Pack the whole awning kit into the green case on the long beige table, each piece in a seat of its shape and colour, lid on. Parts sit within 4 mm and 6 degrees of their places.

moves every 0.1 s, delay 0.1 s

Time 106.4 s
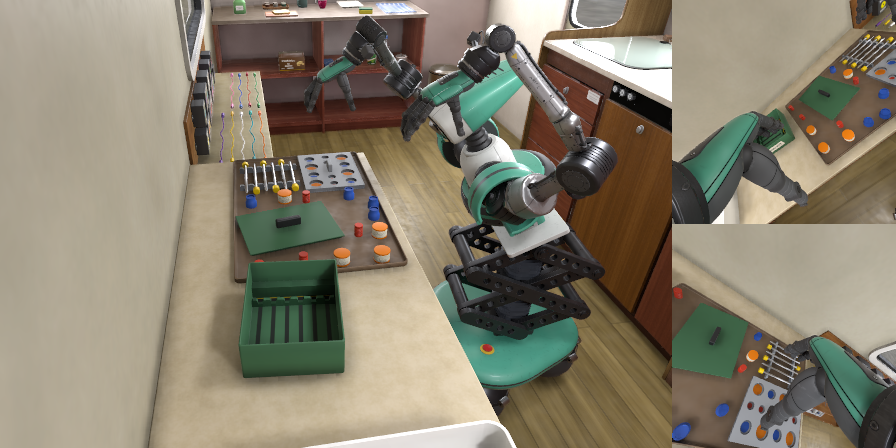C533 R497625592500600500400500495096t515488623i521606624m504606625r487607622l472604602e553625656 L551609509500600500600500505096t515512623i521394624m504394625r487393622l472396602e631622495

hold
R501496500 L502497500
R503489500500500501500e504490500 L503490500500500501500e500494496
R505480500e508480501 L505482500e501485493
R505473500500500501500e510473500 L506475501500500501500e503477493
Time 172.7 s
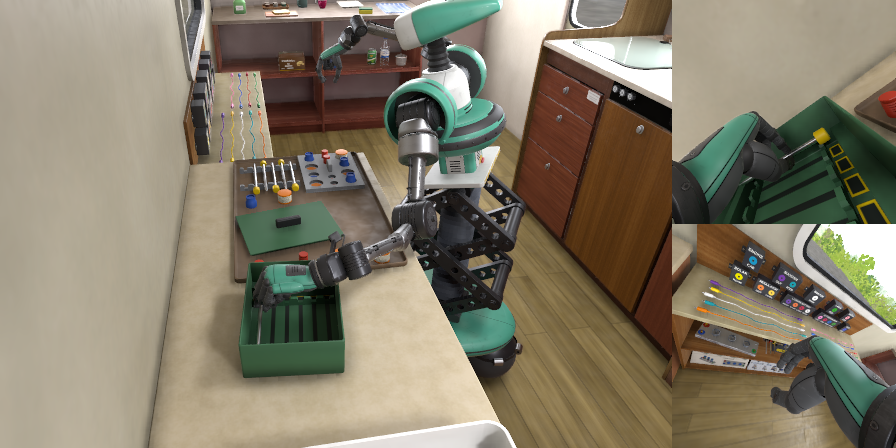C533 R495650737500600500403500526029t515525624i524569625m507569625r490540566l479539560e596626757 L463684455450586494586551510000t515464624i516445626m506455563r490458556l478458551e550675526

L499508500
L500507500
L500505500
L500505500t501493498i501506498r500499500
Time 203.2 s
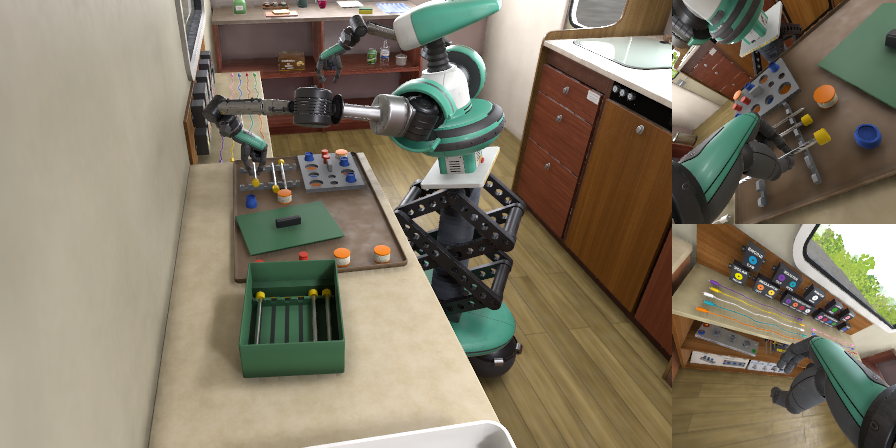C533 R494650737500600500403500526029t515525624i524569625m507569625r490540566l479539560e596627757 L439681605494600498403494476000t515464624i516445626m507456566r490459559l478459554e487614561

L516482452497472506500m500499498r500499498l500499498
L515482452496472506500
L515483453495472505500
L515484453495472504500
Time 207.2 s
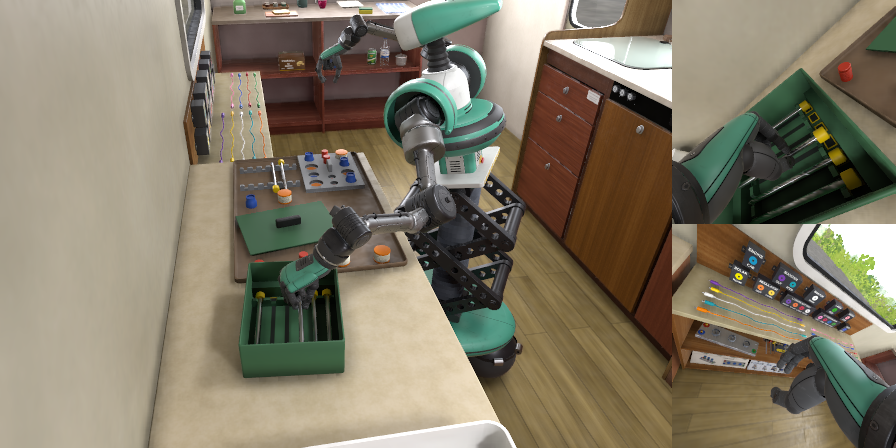C533 R495650737500600500403500526029t515525624i524569625m507569625r490540566l479539560e596627757 L483684456501600500599499510000t515464625i516445626m507455563r490457556l478458551e557660517

L500509500
L501507500
L501505500t501493498i501507498
L500503500t500497499i500502499
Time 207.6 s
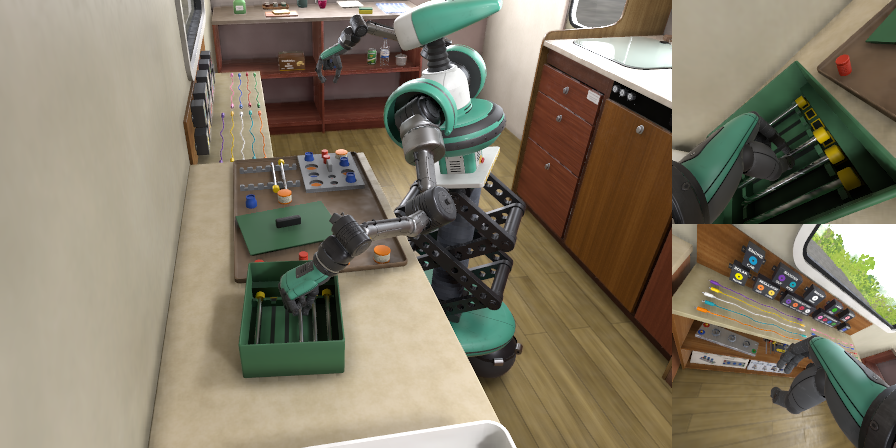C533 R495650737500600500403500526029t515525624i524569625m507569625r490540566l479539560e596627757 L483688457501600500599499510000t515463625i516445626m507455563r490457556l478458551e557662518

Lt500501500i500499500
L500499500t500501500
L500497500t500502500i500499500
L500496500t500502500i499498500
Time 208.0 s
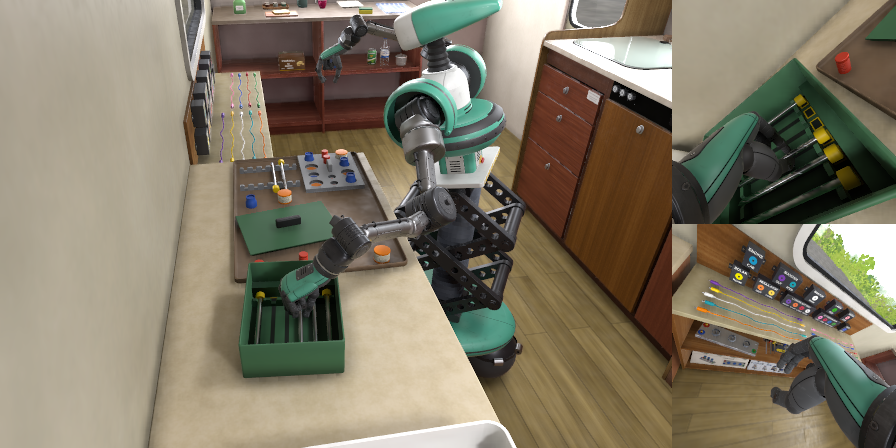C533 R495650737500600500403500526029t515525624i524569625m507569625r490540566l479539560e596627757 L483689457501600500599499510001t515465625i516443626m507455562r490457556l478458551e557662518

L500496500t500504500i499494500m500500502r500501501l500501501
L500497500t500502500i499495500r500503503l500500503
Li500497499m500501507r500502506l500501503
Li500500499m500503506l501502505
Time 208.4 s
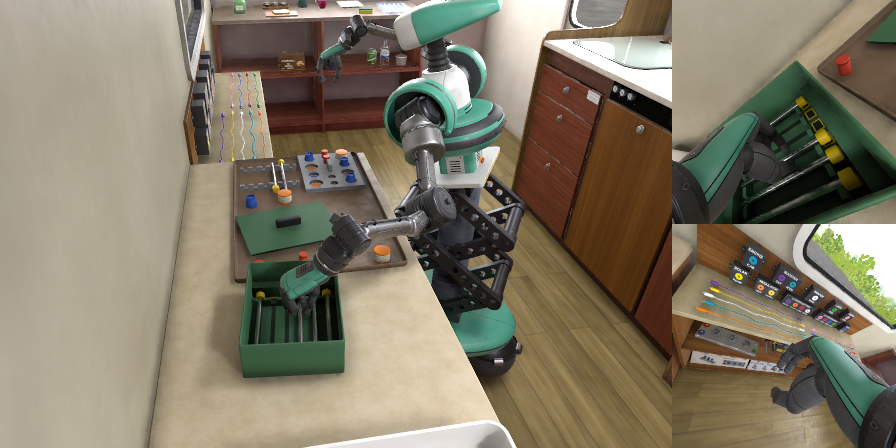C533 R495650737500600500403500526029t515525624i524569625m507569625r490540566l479539560e596627757 L483688456501600500599499510006t515468625i515439626m507455564r490459557l478459552e557662517

Lm500501506r500500503l501501503
L501498500m499500505r500500502l500500503
L501490500r500500502l500500502
L500479501m500500502r500500502
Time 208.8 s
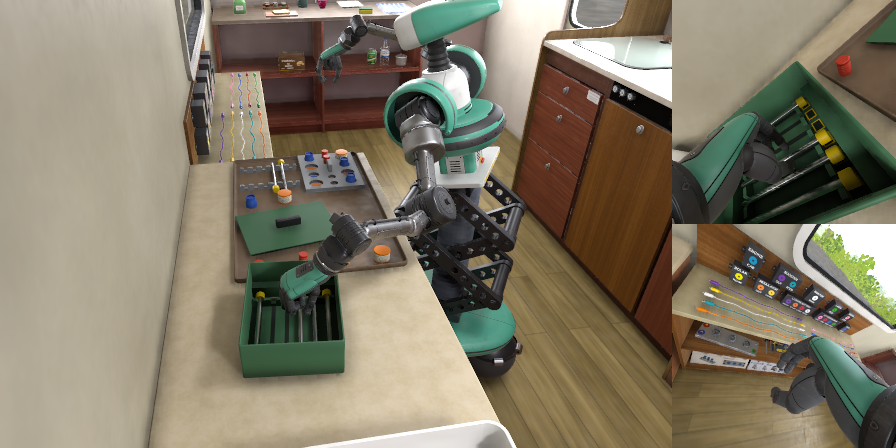C533 R495650737500600500403500526029t515525624i524569625m507569625r490540566l479539560e596627757 L483688456501600500599499510005t515468625i515439625m506457572r490460563l478460557e557662517

L500466504r500500502e500487494
L501458509r500500502l501500501
L499461523
L496470538500499500500
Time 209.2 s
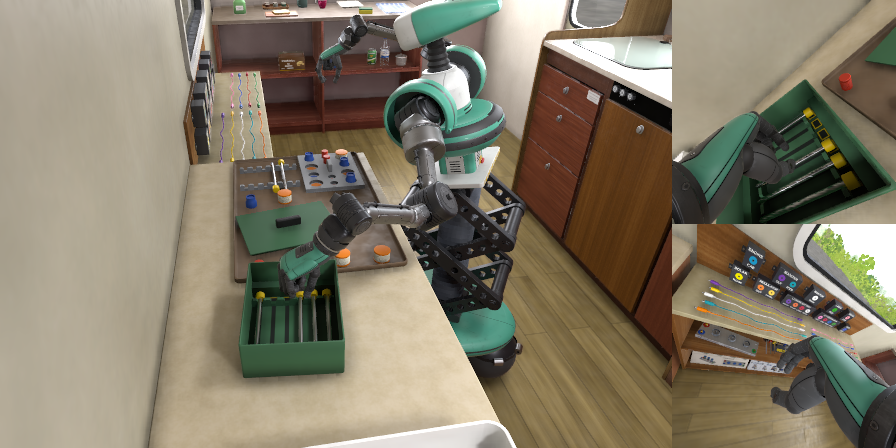C533 R495650737500600500403500526029t515525624i524569625m507569625r490540566l479539560e596627757 L483674458501600500599499510005t515468625i515439625m506457574r490460565l478460558e557657515

L494484548l500501501
L493495553
L493500555501499499500
L493500556
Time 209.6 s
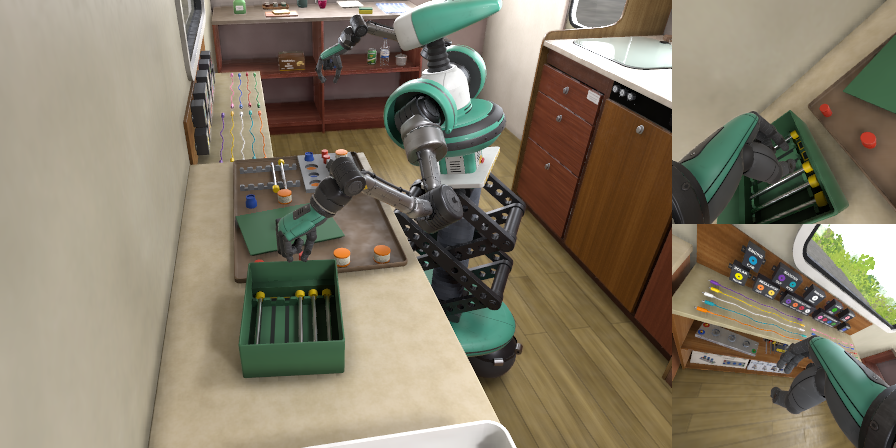C533 R495650737500600500403500526029t515525624i524569625m507569625r490540566l479539560e596627757 L480666477500600499599500511005t515468625i515439625m507457574r490460566l479461560e562662518

L492501556
L492501555e506507505
L492501555501500500500e504504503
L493501555501499500500
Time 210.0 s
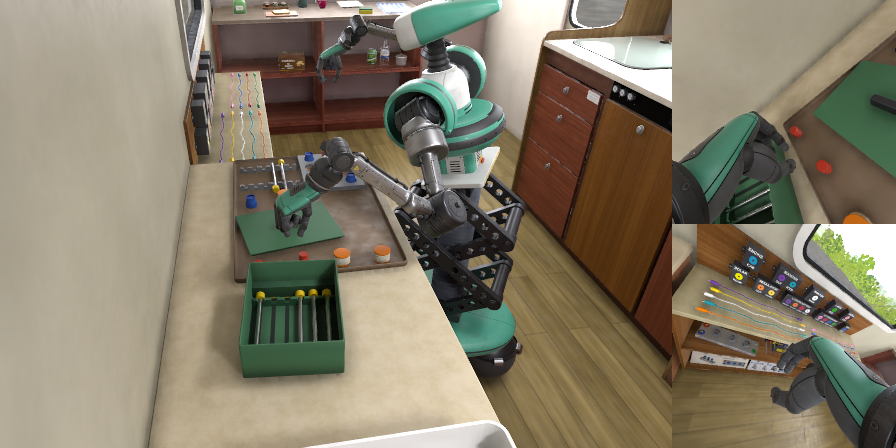C533 R495650737500600500403500526029t515525624i524569625m507569625r490540566l479539560e596627757 L477666501501600499599499512005t515468625i515439625m507457574r490460566l479461560e565666520

L493501555
L492500555
L492500555501500500500
L493500555501499500500
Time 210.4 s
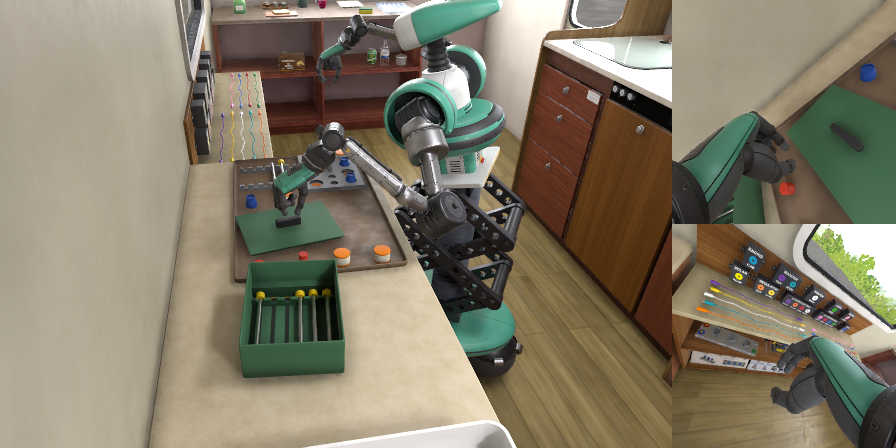C533 R495650737500600500403500526029t515525624i524569625m507569625r490540566l479539560e596627757 L473666525500600499599500514005t515468625i515439625m507457574r490460566l479461560e564667521

L493500554
L493500554e477484492
L493501554500499500500
L493502554
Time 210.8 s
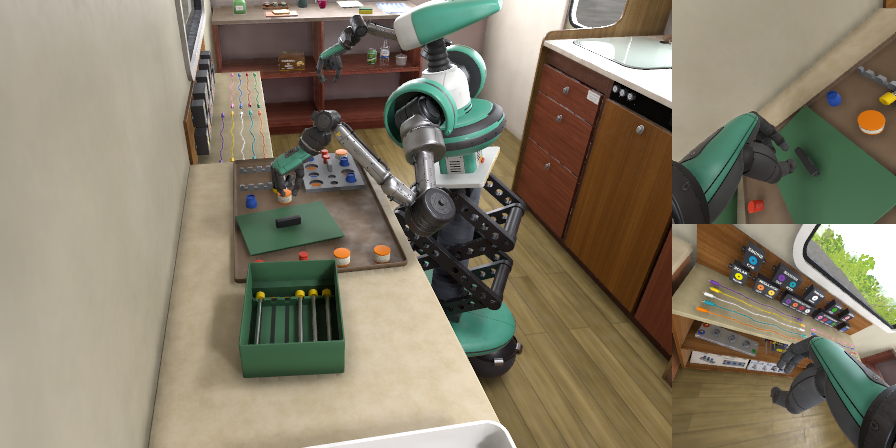C533 R495650737500600500403500526029t515525624i524569625m507569625r490540566l479539560e596627757 L469666549500600500599500514005t515468625i515439625m507457574r490460566l479461560e556663518

L492504554501499500500
L492505553
L492505553500499500500
L492506553
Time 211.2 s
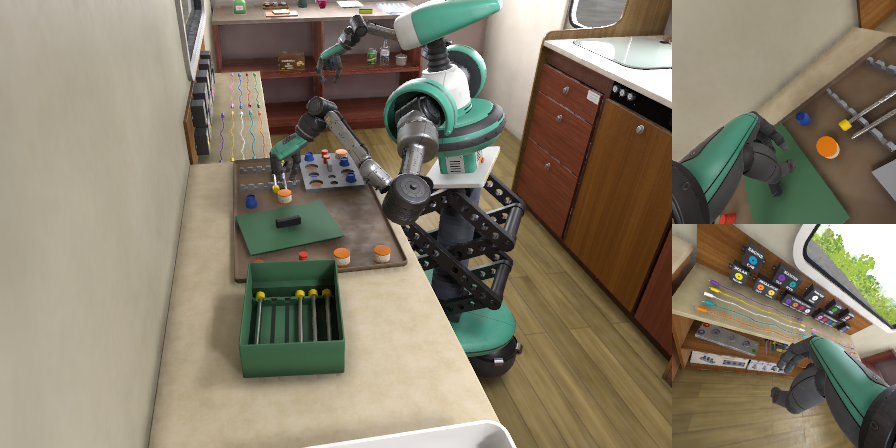C533 R495650737500600500403500526029t515525624i524569625m507569625r490540566l479539560e596627757 L465668573500600500599500516005t515468625i515439625m507457574r490460566l479461560e539651515

L493508553501499500500
L493509553501499500500
L492510552e452441534
L492513551501499501500e456449543
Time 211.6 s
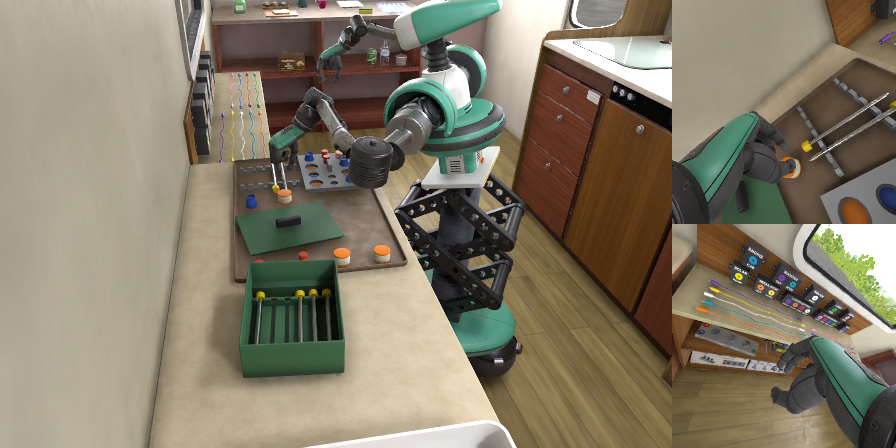C533 R495650737500600500403500526029t515525624i524569625m507569625r490540566l479539560e596627757 L462671596500600499599500517005t515468625i515439625m507457574r490460566l479461560e517627521

L492518551e460460548
L493520547501499500500e465472550
L495519537e474487540
L496514525
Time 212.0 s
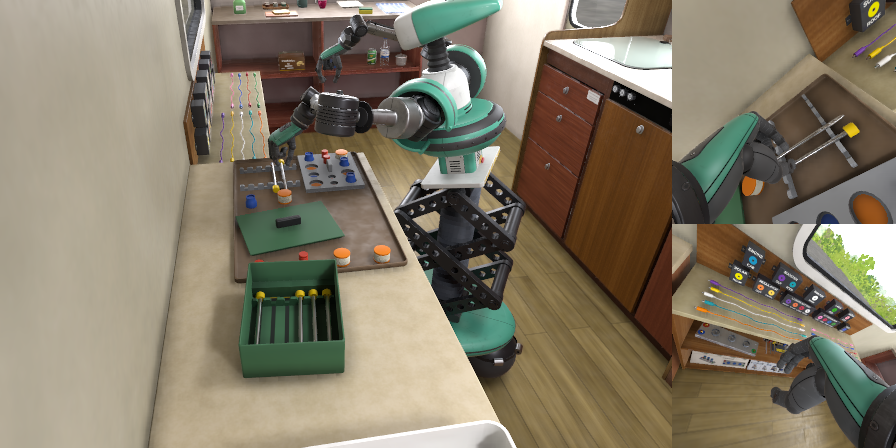C533 R495650737500600500403500526029t515525624i524569625m507569625r490540566l479539560e596627757 L458679618500600499598500518005t515468625i515439625m507457574r490460566l479461560e499609541

L498507512
hold
hold
hold
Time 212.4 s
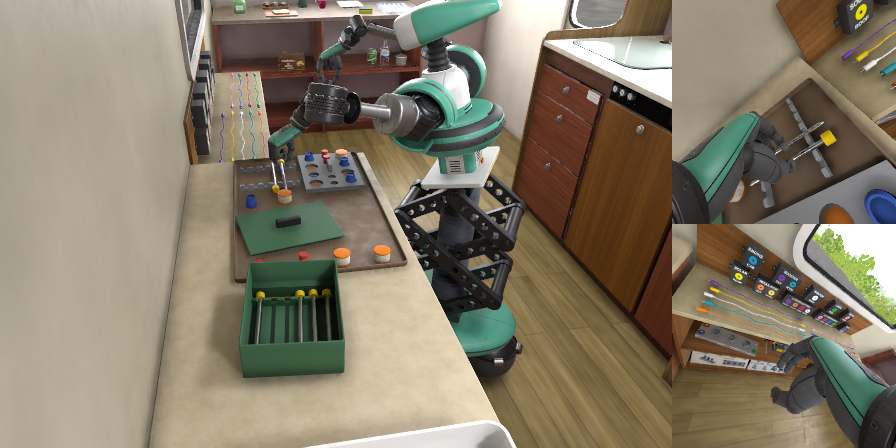C533 R495650737500600500403500526029t515525624i524569625m507569625r490540566l479539560e596627757 L457683625500600500598500518005t515468625i515439625m507457574r490460566l479461560e495608549

L500503502500501500500
L500506503
L500508502
L500509501
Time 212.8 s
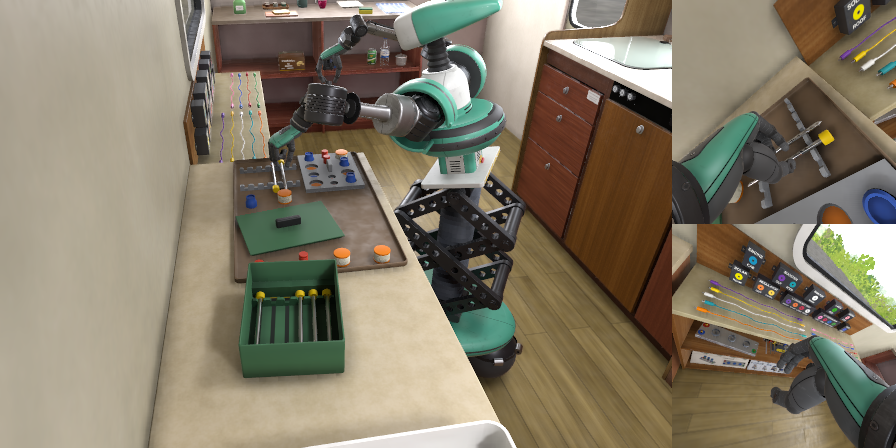C533 R495650737500600500403500526029t515525624i524569625m507569625r490540566l479539560e596627757 L457684625500600500599500517005t515468625i515439625m507457574r490460566l479461560e494608550

L500510500
L500510500t500495499i500502500
L500507500t500493499i501504500
L500504500i501504500
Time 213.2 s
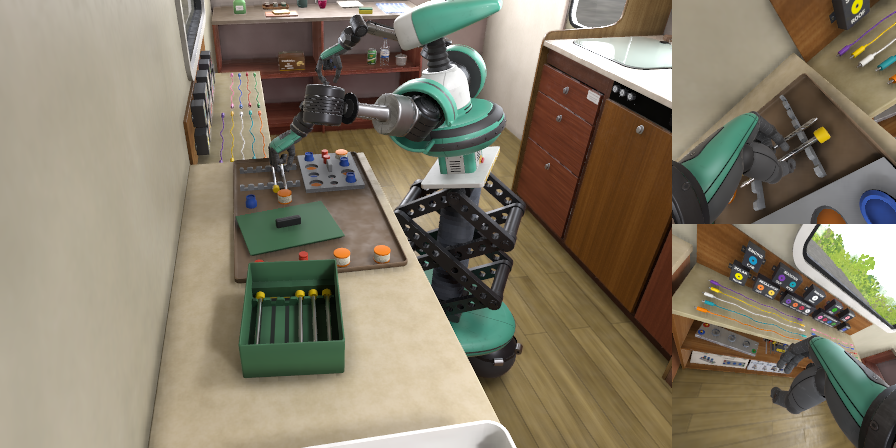C533 R495650737500600500403500526029t515525624i524569625m507569625r490540566l479539560e596627757 L457688626500600500599500517004t515467625i515439625m507457574r490460566l479461560e493609551

L500502499t500496500i501504500
Lt500499500i500502500
Lt500495498i500506498m500500499r500500499l500500498
Lt501493497i501508497m500500497r500500497l501500497
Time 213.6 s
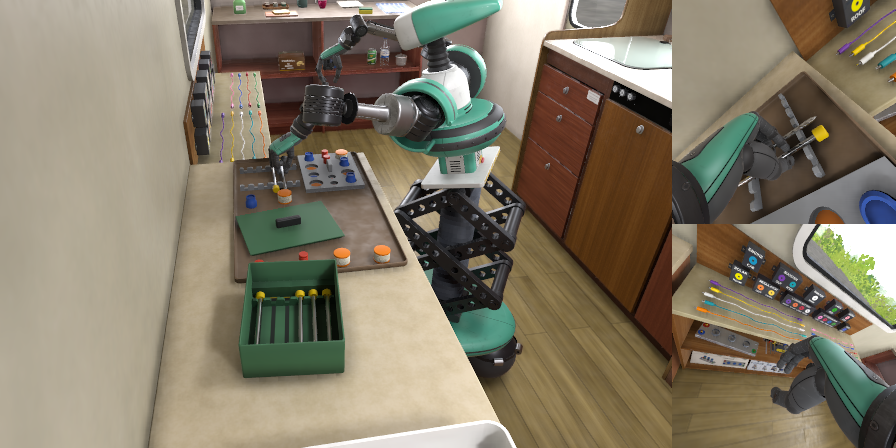C533 R495650737500600500403500526029t515525624i524569625m507569625r490540566l479539560e596627757 L457690626500600500599500517000t515463625i516442626m507457574r490460566l479461560e493609551

hold
Lt501491497i501508497m500500497r500500497l501499497
L500498500t501491498m500500497r500500497
L500489500m500500497r500500497l500500498
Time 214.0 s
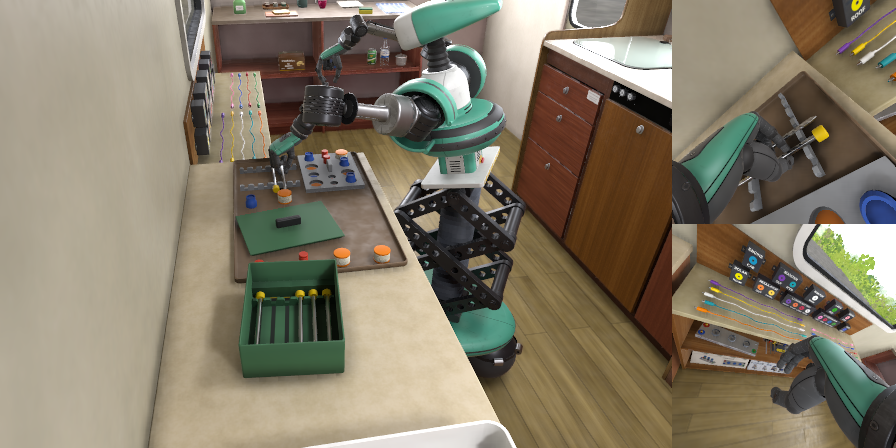C533 R495650737500600500403500526029t515525624i524569625m507569625r490540566l479539560e596627757 L457690626500600500599500517000t515462624i516443625m507457570r490460562l479460556e493609551

L500478498m500500497r500500497l500500498
L502473486
L504473471500501500500m500500497r500499497l500499498
L505477458
